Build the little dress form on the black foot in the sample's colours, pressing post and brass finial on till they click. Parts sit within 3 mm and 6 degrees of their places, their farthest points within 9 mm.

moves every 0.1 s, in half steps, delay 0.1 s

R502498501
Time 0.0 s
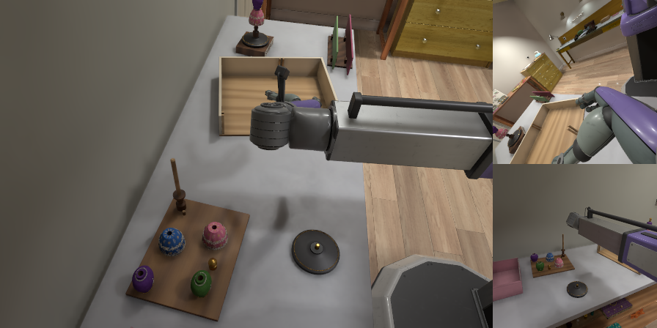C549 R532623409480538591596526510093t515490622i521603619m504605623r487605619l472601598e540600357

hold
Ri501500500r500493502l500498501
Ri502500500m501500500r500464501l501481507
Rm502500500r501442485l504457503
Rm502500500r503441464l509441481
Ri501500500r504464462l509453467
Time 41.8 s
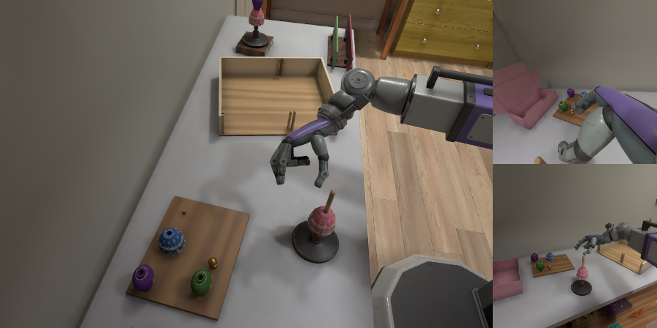C549 R531634358493561421400500509062t515509622i524586623m507587623r491531578l481532570e586605388

R414442459497540503500
R411460456497542503500r500499500
R409478456499542502500
R409500456499544502500
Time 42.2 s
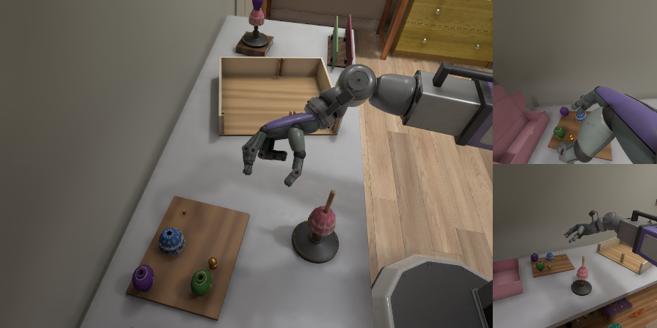C549 R511622349470560426407500538063t515509622i524586623m506587623r491531578l481532571e576595370

R409520456499544502500
R413540457497542503500
R416558457499540502500
R419570460500538503500
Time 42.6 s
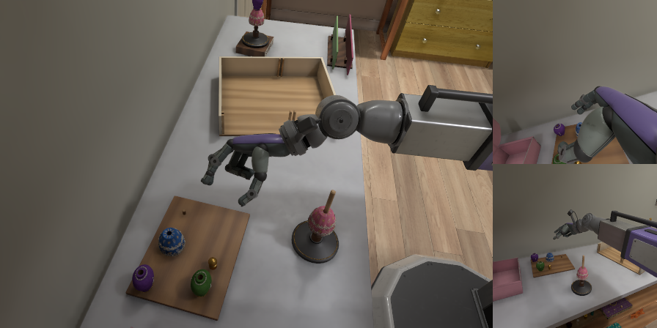C549 R492626341450559437422500562063t515509622i524586623m506587623r491531579l481532571e564601353

R425580462500534503500
R432588466499532502500
R437592470499530502500
R441594471500528500500
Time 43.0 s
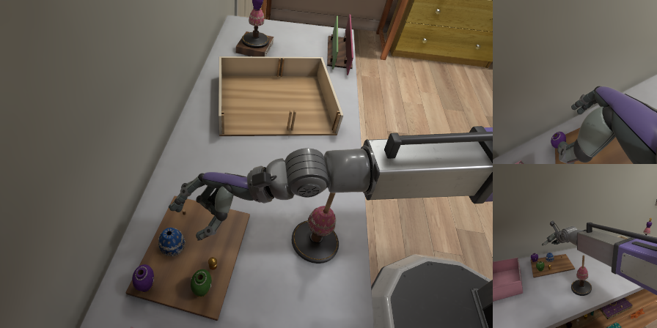C549 R478640335437558448436500577063t515509622i524586623m506587623r491531579l481532571e554612342

R447590473500526500500
R457578479500522500500
R469558487499516502500
R482536493499510502500
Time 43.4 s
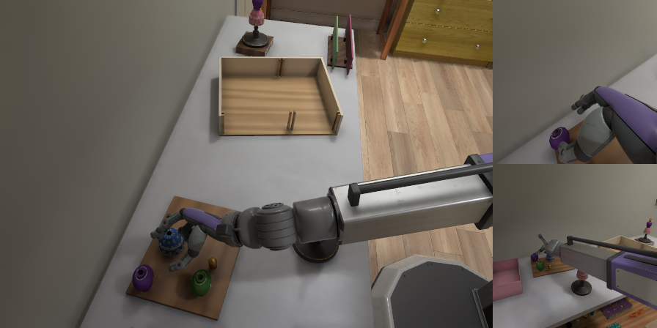C549 R466658329429558459450500587063t515509622i524586623m506587623r491531579l481532571e542627330

R494514498
hold
hold
hold
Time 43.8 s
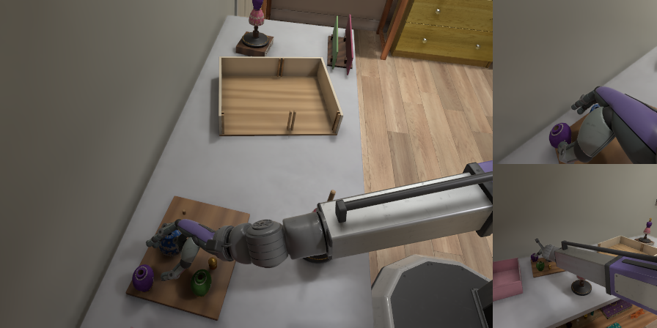C549 R464663328427557462454500589063t515509622i524586623m506587623r491531579l481532571e540632327

hold
hold
R503496503
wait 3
R493506496
R481516492
R469528484
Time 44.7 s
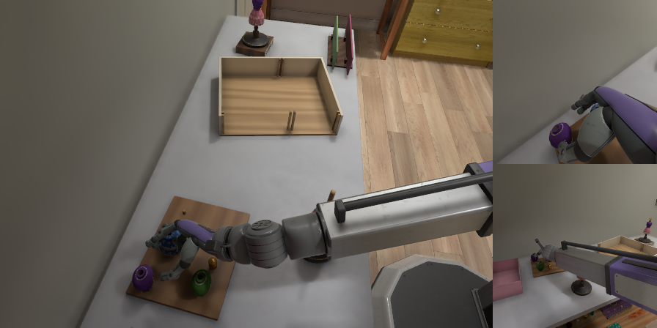C549 R462665328427557462454500589063t515509622i524586623m506587623r491531579l481532571e538633326

R465532483500500500500t500502500i500498500m500498500
R467528483t500505500i500494500m500495500
R475520486t500508500i500491500m500492500
R488510492t500510500i500490500m500490500
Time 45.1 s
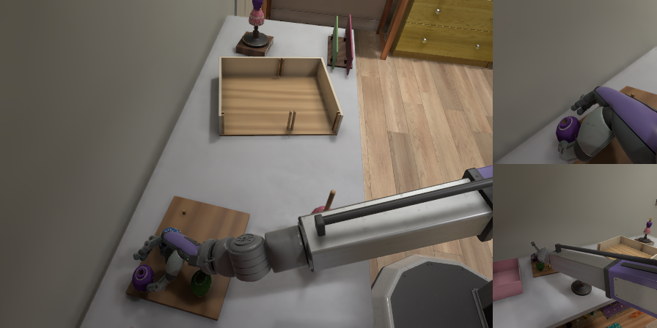C549 R455671324427557462454500589053t515513622i524581623m506582623r491531579l481532571e531639323

Rt500508500i500490500m500489500
Rt500506500i500493500m500489500
Rt500495500i500499500m500499500
Rt500501499i500499500m500499499r500500498l501500499
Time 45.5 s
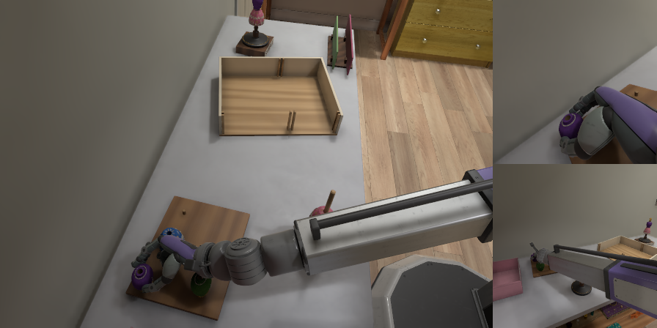C549 R455671324427557462454500589042t515516623i524573623m506574624r491531579l481532571e530640322

Rt500508498i499498499m500498498r500499496l501499497
Rt500510498i499495499m500495498r500499496l502499496
Rm500494498r500499496l502499496
Rt500510498i500492499m500491498r500499496l502500496
Rr500499496l501500496
Rt500511498m500492499r500499496l501499496
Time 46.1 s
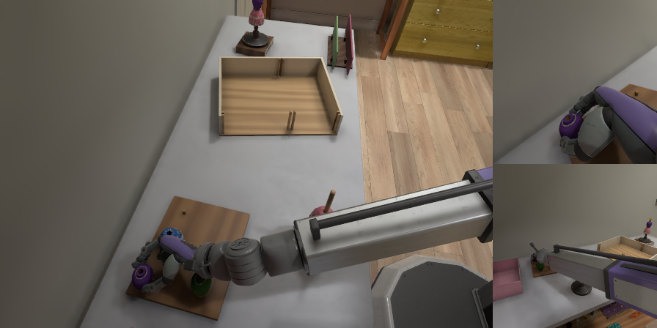C549 R455672324427557462454500589040t516517622i524570623m506573622r492530573l483531564e530640322

Ri499496500r500499496l501499496
Rm500493499r500499496l501500497
R502488501r500499496l500500498
R502472501r500499496l500500498
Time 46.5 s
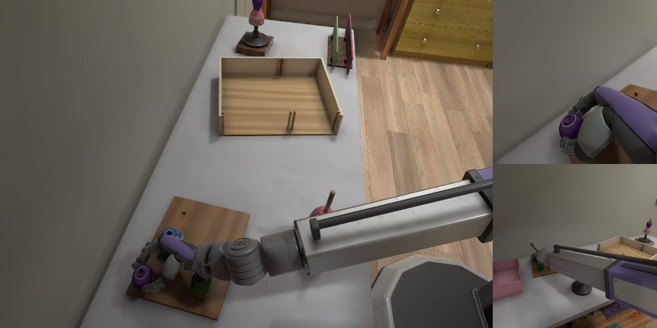C549 R455672324427557462454500589040t515517622i524570623m506573623r492529569l484530560e530640322

R503448503
R505424504500498500500
R518410510500494500500r500501498l500501499
R538408517500486500500
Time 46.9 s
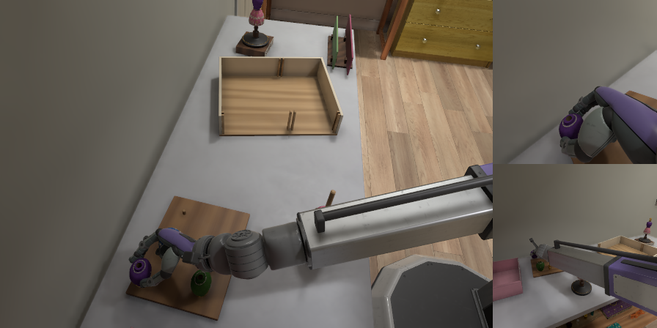C549 R455660324428557462453500589040t515517622i524570623m506573623r492528566l483530557e532628324

R560414528500478500500
R574420537500472500500r500501498
R580426539499468502500
R584434540499468502500
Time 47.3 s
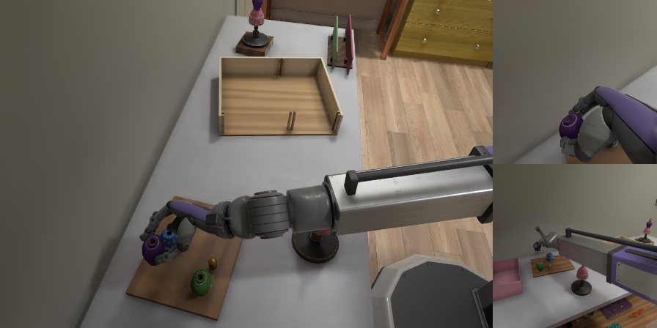C549 R467644329435558451441500580040t515517622i524570623m506573623r492529565l483531556e545614336

R587436540500466500500
R588442541500466500500
R588446541500464500500
R593448542500462500500
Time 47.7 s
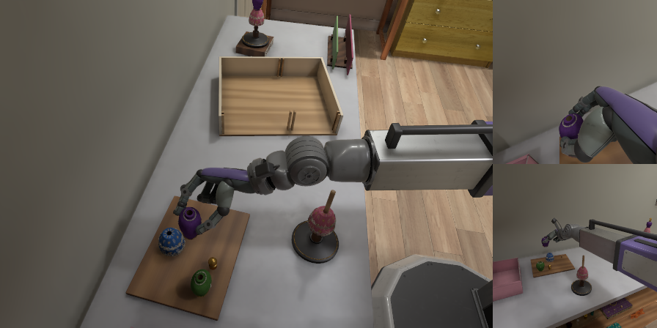C549 R483633335445558439426500567040t515517622i524570623m506573623r492529564l483531556e557606348

R594452541499462502500
R596458542499462502500
R599464545500460500500
R599470545500458500500
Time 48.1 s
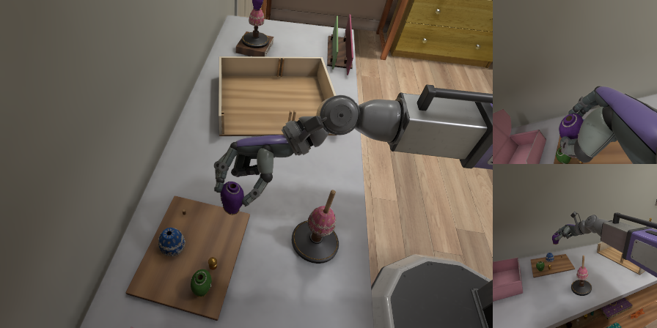C549 R504623344464557426410499544040t515517622i524570623m506573623r492529564l483531556e575597369

R599476545498458499500
R601484544498460499500
R600490543500460497500
R594496541501462498500
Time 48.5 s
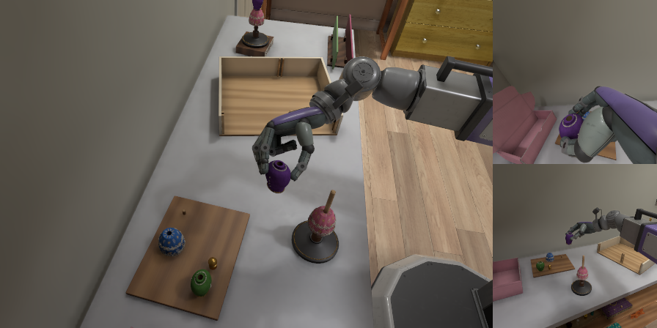C549 R522619352482557420402499522040t515517622i524570623m506573623r492529564l483531556e583595380

R579500536500466497500
R560504528498474499500
R537504518500484497500
R516502509500492497500
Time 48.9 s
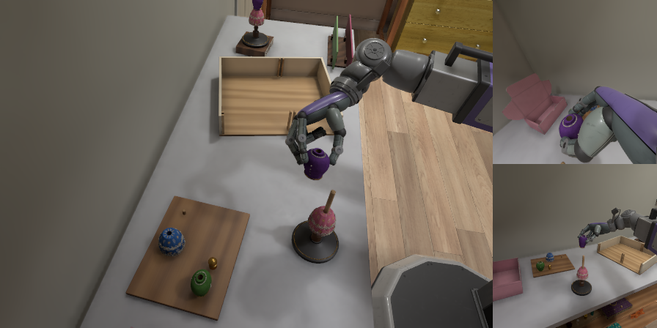C549 R539618358500557418400499500040t515517622i524569623m506573623r492529564l483531556e590594391

hold
hold
hold
hold
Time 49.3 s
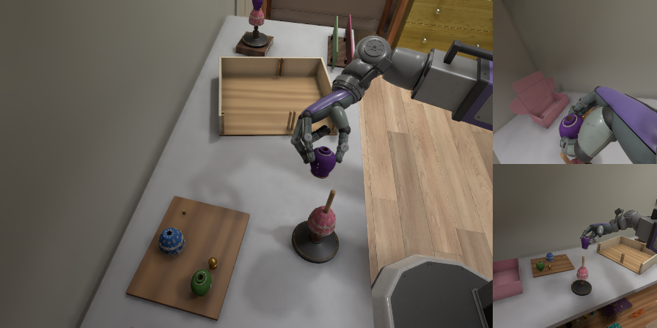C549 R541619360503557418400500496040t515517622i524569623m506573623r492529564l483531556e590594393

R501500498
R501502498
hold
hold
hold
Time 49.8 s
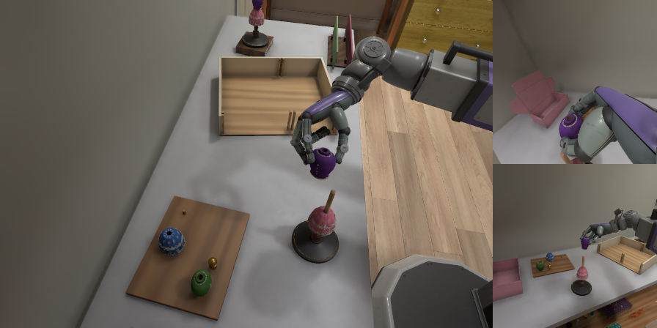C549 R541619359503557418400500496040t515517622i524569623m506573623r492529564l483531556e590595393

hold
hold
Rt501511498i499496499
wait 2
R509498492504500501500
R517496483507500501500
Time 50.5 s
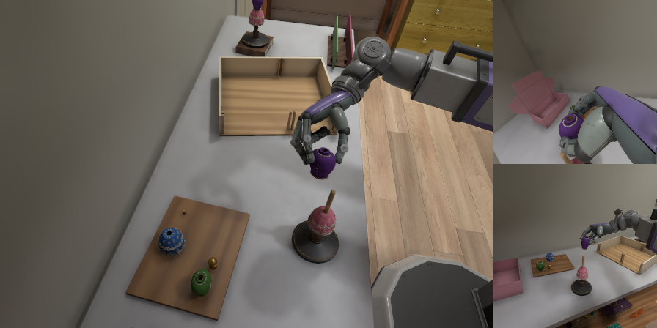C549 R541619359503558418400500496040t516517622i524569623m506573623r492529564l483531556e590594392

R527496471512500502500
R533498465512500502500
R530504468512498502500
R521510478
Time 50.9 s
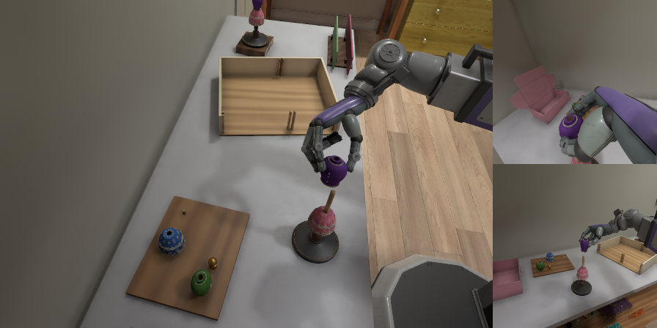C549 R547620353502564423400499496040t516517622i524569623m506573623r492529564l483531556e596592385

R511514491504500501500
R504516498
R500516500
R500514500
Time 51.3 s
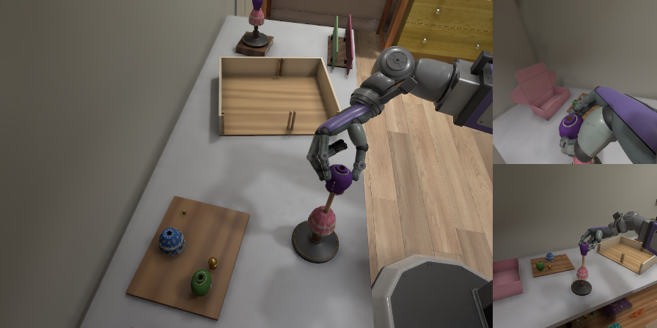C549 R548623352502565424400499496040t516517622i524569623m506573623r492529564l483531556e598594383

R502512501
R502512501
R502508501
hold
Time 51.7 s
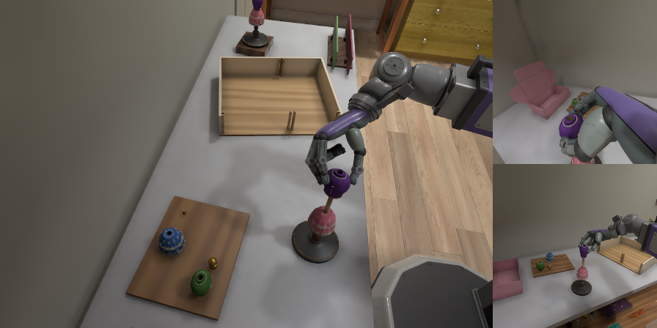C549 R548625351502565424400499496040t516517622i524570623m506573623r492529564l483531556e598596383

hold
R502512501
R502528501
R502544501
R502552501
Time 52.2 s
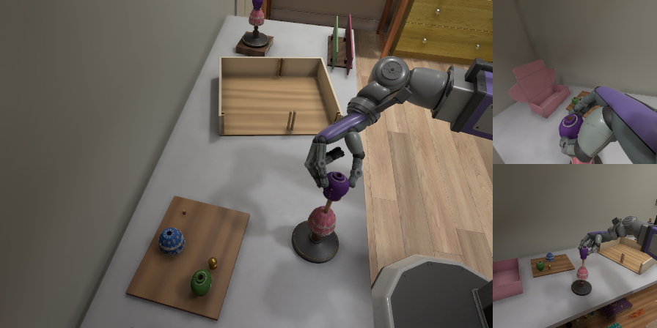C549 R548628352502565424400499496040t516517622i524570623m506573623r492529564l483531556e597599384

R501552498
R503546500
R502532501
R502522501t499511498m500492497
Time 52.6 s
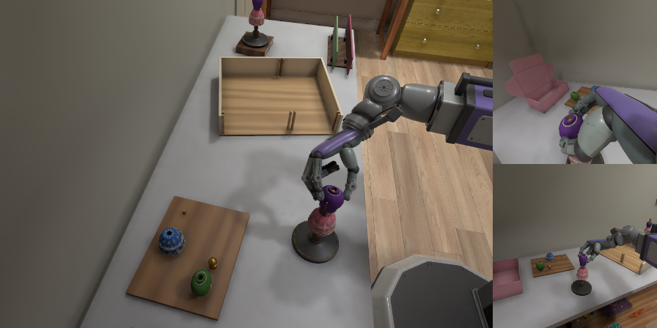C549 R548639351502565424400499496040t516517622i524570623m506573623r492529564l483531556e598608383

R502510501
R502504501
hold
hold
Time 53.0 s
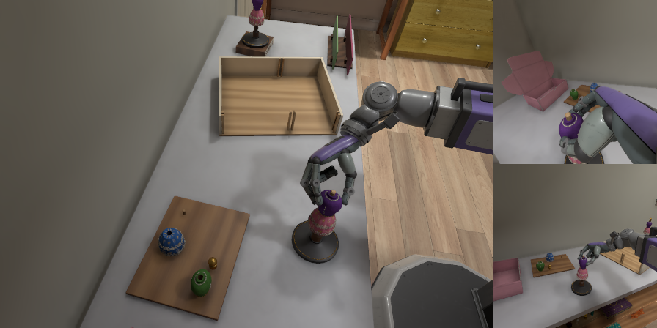C549 R548642351502565424400499496040t516517622i524570623m506573622r492529564l483531556e597609383

R500498500t499508499i500497500m500494499
Rt500503500i500499500m500498500
R502498501t500499500i500501500m500501500r500500501
R502498501r500500501
Rt500499500i500501500m500501500r500500499
Ri500501500m500501500r500500499
Rt500497500i500503500m500503500
Rt500494500i500509500m500507500r500500503l500499504
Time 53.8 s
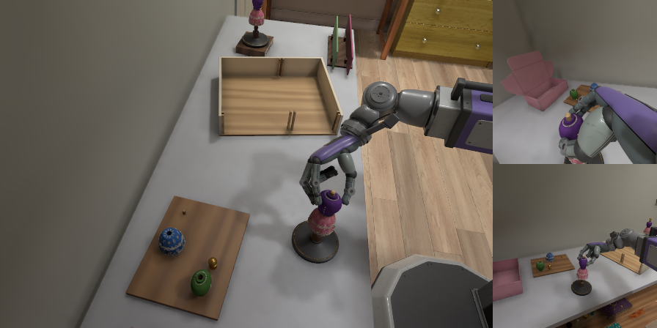C549 R548641351502566424400499496044t516515622i524571623m506575623r492529565l483531556e597609383

Rt499492500i500514500m500510500r499501506l500500505
Rt499495500m500508500l500501509
Rt499499500l500501506
R501496511r500501503l500500506
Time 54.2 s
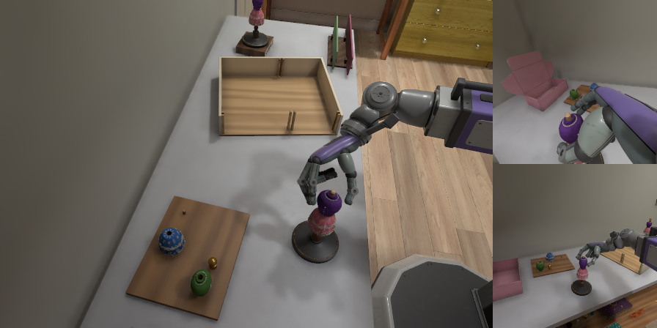C549 R548641351502566424400499496063t515507622i524585623m506585623r492530571l483531563e597609383

R501494527t500501500r500501503l500500505
R497488553t500501500r500501503
R489484577500498500500r499501503
R468490583500496500500t500503500i499496500m500496500r500500503l500502503
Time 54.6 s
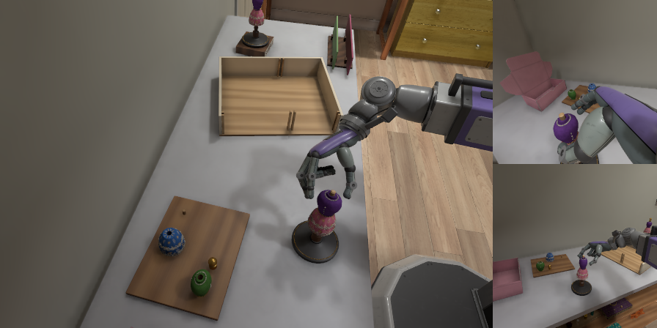C549 R547640359502565424400499496063t515508622i524586623m506586623r492531576l482531568e596608391

R440504570500492500500t500506500i499492500m500493500r500500502
R415522535501490498500t500509500i500490500m500490500l500501502
R406536493501490498500t500510500i500489500m500490500
R403544462502490501500t500508500i500495500m500493500
